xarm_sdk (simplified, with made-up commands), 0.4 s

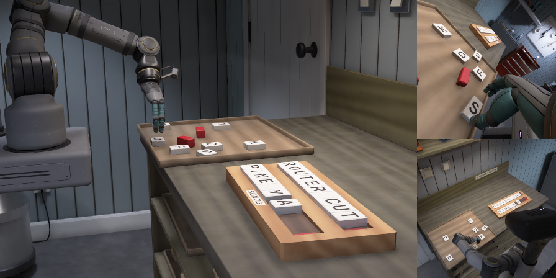R 355 138 57, 0 0 -100, -2 -100 0, 54, tips 13 6 105, 18 73 106, 3 73 105. Base. Camera 171 -1361 369, 20 95 -23, 98 -21 -3
arm.set_servo_cartesian([355.1, 138.2, 57.1, 179.9, 0.1, -1.3])
arm.set_gripper_position(571)
arm.move_thumb(12.8, 6.2, 104.7)
arm.move_index(17.6, 72.6, 105.9)
arm.move_middle(3.2, 73.2, 105.3)
base.move(0.0, 0.0, 0.0)

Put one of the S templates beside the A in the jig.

arm.set_servo_cartesian([354.3, 138.0, 46.2, 179.9, 0.1, -1.0])
arm.set_gripper_position(576)
arm.move_thumb(12.9, 5.2, 104.7)
arm.move_index(17.5, 72.8, 105.9)
arm.move_middle(3.3, 73.4, 105.3)
base.move(-0.1, 0.1, 0.0)
